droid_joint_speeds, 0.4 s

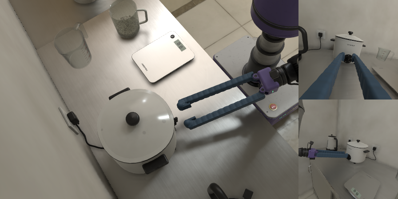R joints 45 69 133 -121 91 15, 224 -690 992, -26 -95 -19, -96 25 9, 42. Torso joints 309. Camera 556 -914 1979, -42 13 -90, 53 84 -12

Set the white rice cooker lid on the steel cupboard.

[-0.15, -0.54, -0.24, 0.60, -0.69, -0.81, 0.67, 0.000]
